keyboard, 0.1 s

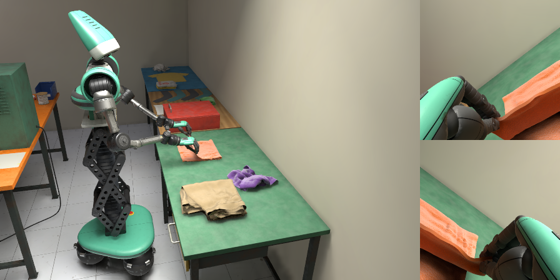R -79 960 1848, 49 86 12, 84 -51 21, 0, tips 15 38 125, 21 52 126, 4 48 126, -12 47 121, -27 49 110. L -136 959 2087, 50 86 13, -83 51 -21, 0, tips 15 -42 125, 21 -52 126, 7 -49 126, -13 -47 122, -28 -49 110. Base. Camera 1841, 0 43 90, 100 -1 0

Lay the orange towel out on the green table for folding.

R> a3 f3 s1 L> a3 f3 s1
